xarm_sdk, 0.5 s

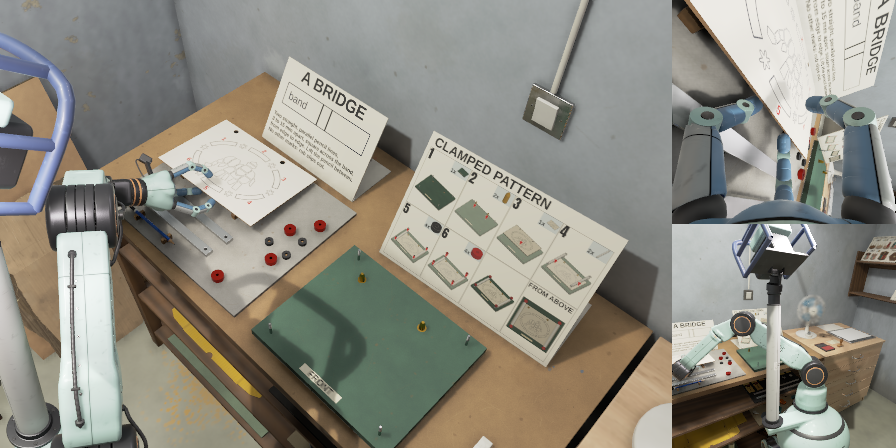R 378 542 54, 90 -4 -44, 29 -71 64, 56, tips 0 -36 147, 31 18 146, -31 17 146. Base. Camera 77 -445 1147, 35 52 -78, 83 -55 1
arm.set_servo_cartesian([378.2, 541.9, 53.9, 124.5, -38.6, 64.1])
arm.set_gripper_position(334)
arm.move_thumb(0.0, -36.0, 146.7)
arm.move_index(31.2, 18.1, 146.3)
arm.move_middle(-31.1, 17.5, 146.5)
base.move(0.0, 0.0, 0.0)

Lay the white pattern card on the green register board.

arm.set_servo_cartesian([390.0, 541.1, 53.6, 125.1, -39.0, 45.3])
arm.set_gripper_position(335)
arm.move_thumb(0.0, -35.9, 146.3)
arm.move_index(31.2, 18.1, 146.2)
arm.move_middle(-30.2, 18.0, 146.3)
